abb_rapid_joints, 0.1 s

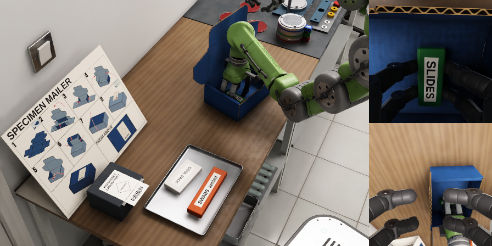R joints 4 28 55 27 137 146 -57, 627 -174 232, -2 26 -97, -100 -1 2, 28, tips 18 -22 131, 18 22 131, -18 22 131, -18 -22 131. L joints -19 28 -1 74 135 126 65, 550 37 22, -1 0 -100, -1 100 0, 27, tips 19 22 146, 18 -21 146, -18 -22 146, -18 21 146. Torso joints 799. Base. Camera -123 1032 1129, 46 -51 -72, -74 -67 0
T_ROB_R: MoveAbsJ [4.1,28.4,55.3,26.6,137.2,146.0,-57.4], vmax, fine, tool0;
T_ROB_R: g_MoveTo 27.6;
T_ROB_R: Set_thumb [18.5,-22.0,130.7];
T_ROB_R: Set_index [18.4,21.6,130.5];
T_ROB_R: Set_middle [-18.4,22.2,130.6];
T_ROB_R: Set_ring [-18.4,-21.9,130.8];
T_ROB_L: MoveAbsJ [-19.0,28.1,-1.1,73.7,135.5,125.9,65.1], vmax, fine, tool0;
T_ROB_L: g_MoveTo 27.0;
T_ROB_L: Set_thumb [18.7,21.7,146.3];
T_ROB_L: Set_index [18.4,-21.3,146.2];
T_ROB_L: Set_middle [-18.4,-21.5,146.3];
T_ROB_L: Set_ring [-18.4,21.4,146.4];
Set_torso [799.5];
Set_base [0.0,0.0,0.0];

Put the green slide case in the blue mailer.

T_ROB_R: Set_index [18.4,21.7,130.4];
T_ROB_R: Set_middle [-18.4,23.0,130.9];
T_ROB_R: Set_ring [-18.4,-22.0,130.7];
T_ROB_L: MoveAbsJ [-18.8,27.8,-1.2,73.9,136.2,124.9,65.6], vmax, fine, tool0;
T_ROB_L: g_MoveTo 26.2;
T_ROB_L: Set_thumb [18.7,22.7,146.3];
T_ROB_L: Set_index [18.4,-22.3,146.2];
T_ROB_L: Set_middle [-18.4,-22.5,146.3];
T_ROB_L: Set_ring [-18.4,22.4,146.4];
Set_base [-0.2,0.1,0.0];
